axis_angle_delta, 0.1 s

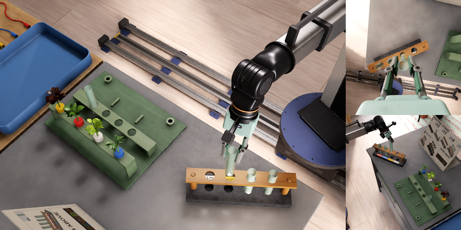R 787 196 243, 30 18 -94, 54 -84 1, 25. Base. Camera 1137 563 1164, -26 -50 -83, -85 53 -5

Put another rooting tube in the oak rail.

position: -0.2 0.3 -0.9; rotation: 0.55 0.35 0.76 1.1; gripper: 0.0
